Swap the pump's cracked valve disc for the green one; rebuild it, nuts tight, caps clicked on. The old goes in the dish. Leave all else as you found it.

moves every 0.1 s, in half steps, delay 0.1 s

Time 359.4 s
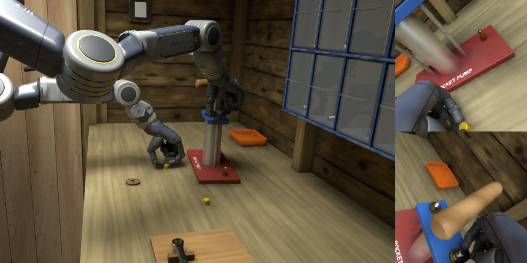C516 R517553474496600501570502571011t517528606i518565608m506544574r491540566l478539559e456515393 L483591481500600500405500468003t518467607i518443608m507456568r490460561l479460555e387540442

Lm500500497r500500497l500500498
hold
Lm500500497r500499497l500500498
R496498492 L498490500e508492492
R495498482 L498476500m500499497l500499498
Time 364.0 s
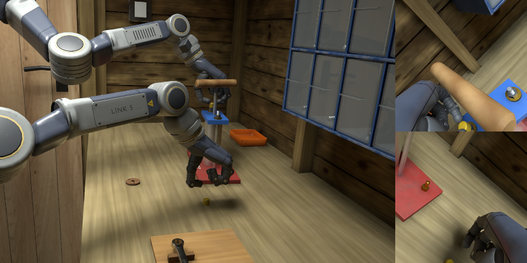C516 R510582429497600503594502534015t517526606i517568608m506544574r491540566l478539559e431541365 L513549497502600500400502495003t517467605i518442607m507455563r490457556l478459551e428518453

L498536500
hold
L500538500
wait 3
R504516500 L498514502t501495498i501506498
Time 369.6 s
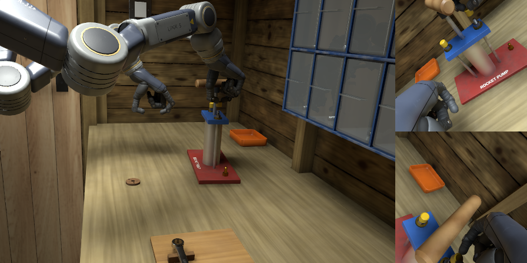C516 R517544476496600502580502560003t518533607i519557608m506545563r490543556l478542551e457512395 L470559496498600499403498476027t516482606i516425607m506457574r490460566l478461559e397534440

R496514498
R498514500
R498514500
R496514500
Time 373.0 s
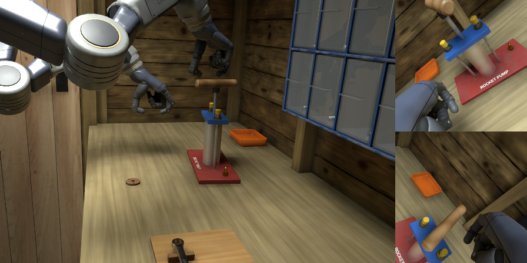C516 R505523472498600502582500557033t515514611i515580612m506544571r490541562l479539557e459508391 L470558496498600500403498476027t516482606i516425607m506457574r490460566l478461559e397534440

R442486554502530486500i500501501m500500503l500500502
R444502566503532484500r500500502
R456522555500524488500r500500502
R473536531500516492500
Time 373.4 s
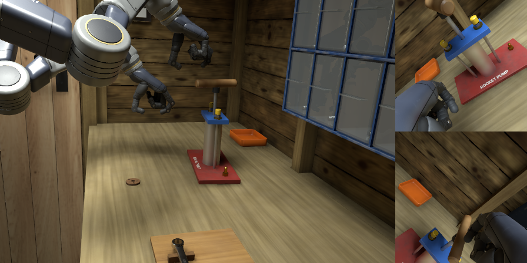C516 R494524484509600503592490538036t515512612i515581613m506544574r490542564l478539559e456509401 L470558496498600499403498476027t516482606i516425607m506457574r490460566l478461559e397534440

R492540500r500499501e494518496
R501536478r500499501
R511520460
R516506453
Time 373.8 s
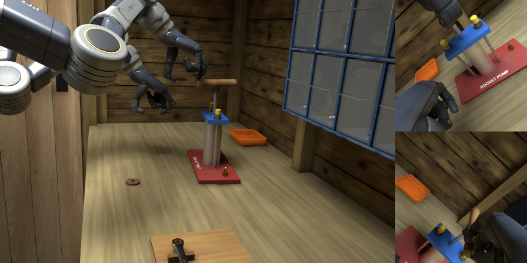C516 R495531481511599503593489535036t515512612i515581613m506544574r490541566l479539559e455513397 L470559496498600499403498476027t516482606i516425607m506457574r490460566l478461559e397534440

R526500455
R533500463
R533498475
R529498485
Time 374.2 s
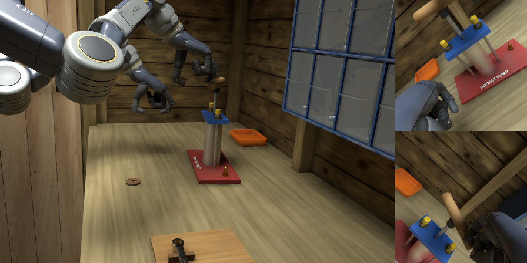C516 R502531473511599503593489535036t515512612i515581613m506544574r490540566l479539559e456515391 L470558496498600499403498476027t516482606i516425607m506457574r490460566l478461559e397534440

R520498491
R512498496
R504500498
hold
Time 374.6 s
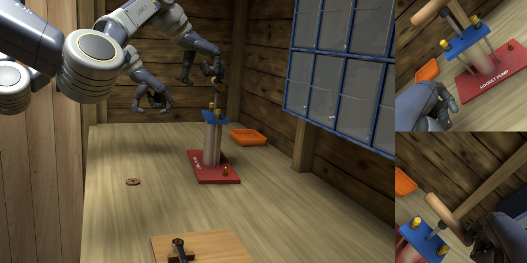C516 R505531471511599503593489535036t515512612i515581613m506544574r490540566l479539559e456514391 L470558496498600499403498476027t516482606i516425607m506457574r490460566l478461559e397534440

Ri500501500
hold
hold
R490500494
R482500487e500502486 L498502498500504500500
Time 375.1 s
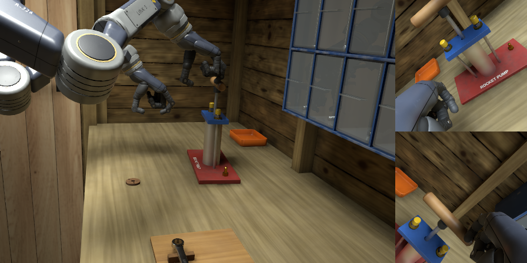C516 R505531471511599503593489535036t515512612i515582613m506544574r490540566l479539559e456515390 L470559496498600499403498476027t516482606i516425607m506457574r490460566l478461559e397534440

R475500479 L495510482500516500500
R471498469t500497504i500504506 L491518464500530500500
R472494447502500498500t500494510i500504511 L492522456500536500500
R477488425502498496500t502494510 L492524456500538500500
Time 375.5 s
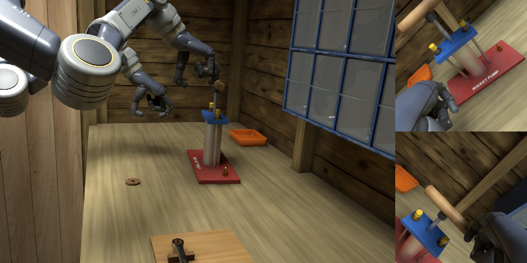C516 R500531465511599503593488535039t515510614i515585616m506544574r490540566l479539559e454518383 L469561491498600500400498492027t516482606i516425607m506457574r490460566l478461559e393537441

R483484409502496494500t500497507i500503505 L492524456500538500500
R487482406502494494500e473522419 L492522456498538500500
R489482404502494494500t499499501e467520419 L491522458498536500500
R489484406502496494500e460522427 L491524458500536500500
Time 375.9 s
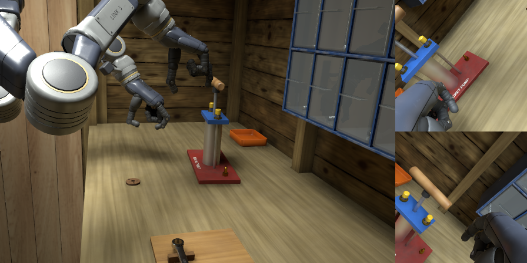C516 R497528446516599506591483538045t515506623i515589624m506544574r490540566l479539559e448524366 L468567481498600501402498520027t516482606i516425607m506457574r490460566l478461559e388541444

R489484416502496494500t500498500e460520439 L489524458500538500500
R490486428500496496500e464514451 L489522458498538498500
R494490450500498498500e473508467 L491524458498536500500
R495494472500498498500 L491524458500536500500
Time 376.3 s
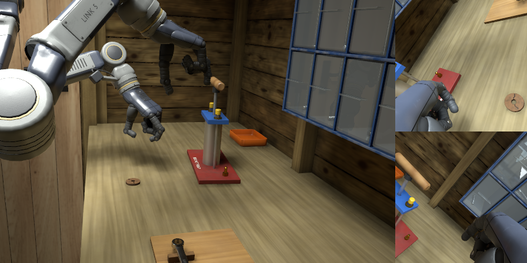C516 R496524428519598508589479540047t515504623i515589624m506544574r490540566l479539559e440528354 L466572471498600501412498547027t516482606i516425607m506457574r490460566l478461559e385544447

R496498488 L491524458500538500500e498506508
R498498498 L491524458498538500500
L491522458498536500500
L491522460500536500500
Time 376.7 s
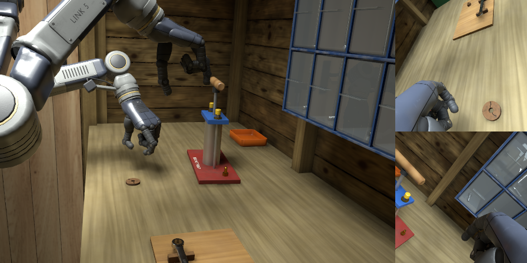C516 R496524425520598509589478540047t515504623i515589624m506544574r490540566l479539559e439528353 L465578462498600501429498570027t516482606i516425607m506457574r490460566l478461559e384546450

L491520464500532500500
L493518470500528500500
L495512478498520500500
L494506488498512500500
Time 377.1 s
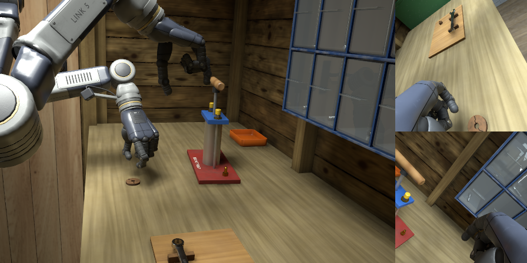C516 R496524425520598508589478540047t515504623i515589624m506544574r490540566l479539559e439528353 L464582454499600502447497585027t516482606i516425607m506457574r490460566l478461559e385547452

L496502496
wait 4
L500498500
hold
hold
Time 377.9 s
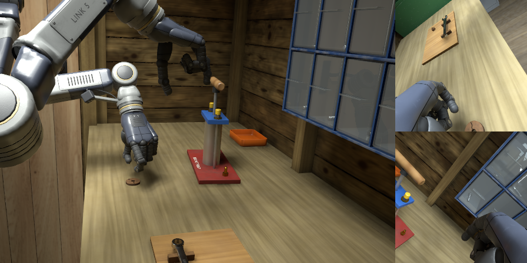C516 R496524425520598508589478540047t515504623i515589624m506544574r490540566l479539559e439528353 L464583453499600502450498587027t516482606i516425607m506457574r490460566l478461559e385547452

hold
L500516502e500500498
L502534504e498502502
L500536502e496504506
L498532502e496504508
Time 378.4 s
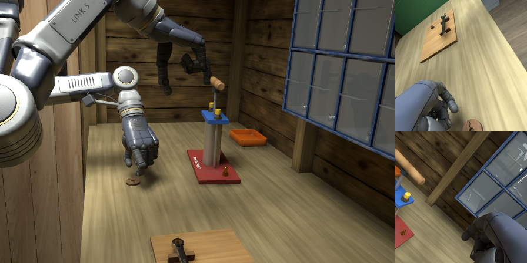C516 R496524425520598508589478540047t515504623i515589624m506544574r490540566l479539559e439528353 L464587453499600501450498587027t516482606i516425607m506457574r490460566l478461559e384547452

L498526502
L498520502
L498510500
hold
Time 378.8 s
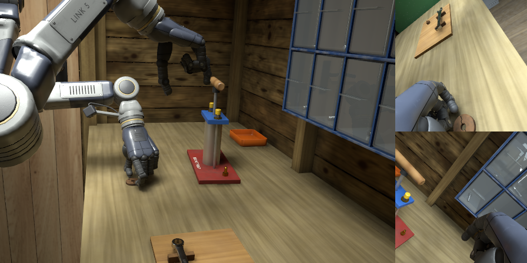C516 R496524425520598508589478540047t515504623i515589624m506544574r490540566l479539559e439528353 L464593453498600501450498587027t516482606i516425607m506457574r490460566l478461559e383548453

hold
Lt500496500i500504500
Lt500495500i500505500
hold
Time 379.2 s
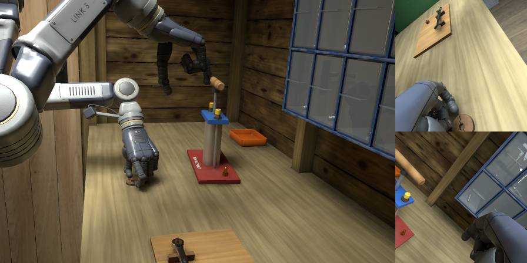C516 R496524425520598508589478540047t515504623i515589624m506544574r490540566l479539559e439528353 L465593453499600501450498587022t516480606i517427607m506457574r490460566l478461559e383548453

Li501505500
Li501505500
Lt501499500
Lt500501500i499500500
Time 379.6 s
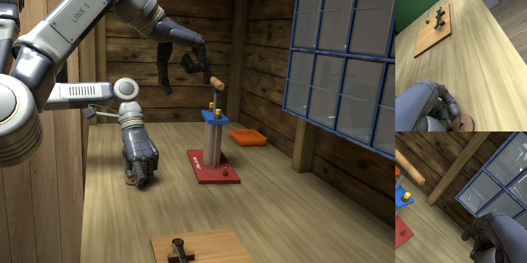C516 R496524425520598508589478540047t515504623i515589624m506544574r490540566l479539559e439528353 L465593453499600501450498587018t516478607i517432608m506457574r490460566l478461559e383548453

Lt500497499i500502499m500500499r500500499l501499499
Lt500496498i500503498m500500497r500500497l501500497
Lt500497499i500503499
Lt500496499i501506499m500500497r500500497l501500497
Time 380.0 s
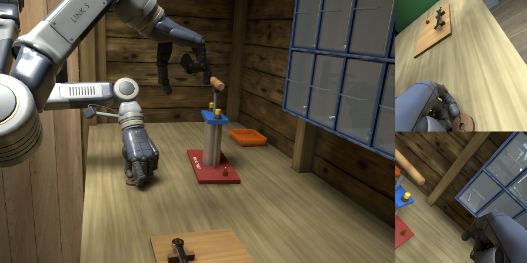C516 R496524425520598508589478540047t515504623i515589624m506544574r490540566l479539559e439528353 L465593453499600501450498587018t517477606i517431607m506456572r490460564l479461557e383548453

Lm500500497r500500497l501500497
Lm500500497
Lm500500497r500500497l500500498
hold
